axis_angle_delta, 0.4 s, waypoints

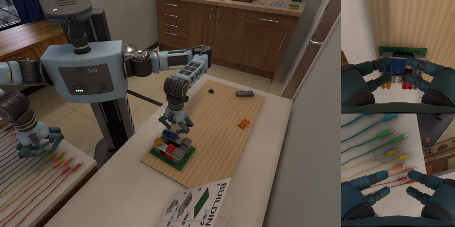R 385 -132 887, 0 0 -100, -50 86 0, 32, tips 19 -24 109, 19 24 109, -19 24 109, -19 -24 109. L 328 351 852, 0 0 -100, 65 76 0, 25, tips 19 21 109, 19 -20 109, -19 -21 109, -19 21 109. Base. Camera 845 266 1451, -71 9 -69, 14 99 -2

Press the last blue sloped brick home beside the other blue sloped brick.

right position: 0.0 0.0 0.0; gripper: 3.2; thumb: 0.0 0.0 0.0; index: 0.0 0.0 0.0; middle: 0.0 0.0 0.0; ring: 0.0 0.0 0.0
left position: 3.5 -3.0 -1.3; rotation: 0.30 0.04 -0.95 1.5; gripper: 2.4; thumb: 0.0 0.0 0.0; index: 0.0 0.0 0.0; middle: 0.0 0.0 0.0; ring: 0.0 -0.1 0.0
base: 0.0 0.0 0.0
